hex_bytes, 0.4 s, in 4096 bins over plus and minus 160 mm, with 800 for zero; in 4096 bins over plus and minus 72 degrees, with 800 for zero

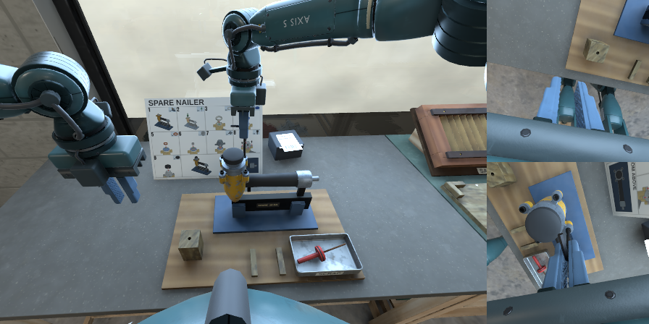R 1 282 417, 0 100 -1, 5 1 100, 4. L -218 305 242, 1 100 1, 100 -1 4, 19. Base. Head -3 42. Camera 592, 0 67 74, 100 0 0

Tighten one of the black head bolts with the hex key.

7F87EE7D48028003ADFF2800800800800800800D2C800800800800800
